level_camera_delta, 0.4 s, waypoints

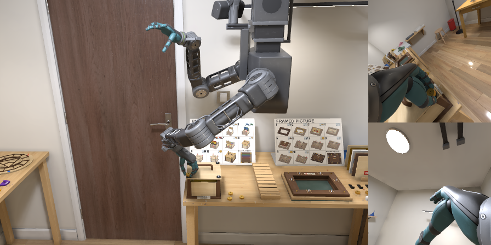R -125 157 1530, -61 34 -71, -48 -88 -1, 96, tips 15 -12 123, 21 106 124, 4 106 125, -13 107 122. L -2 844 1504, -1 100 0, -95 -1 30, 18, tips 16 -30 125, 23 -63 125, 6 -63 125, -10 -43 56. Base. Camera 992, -1 35 94, 100 3 0

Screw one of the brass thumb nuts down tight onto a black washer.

R500500500t500500500 L501501499501413501508t500503500i500496500m500496500r500500500 B500500500
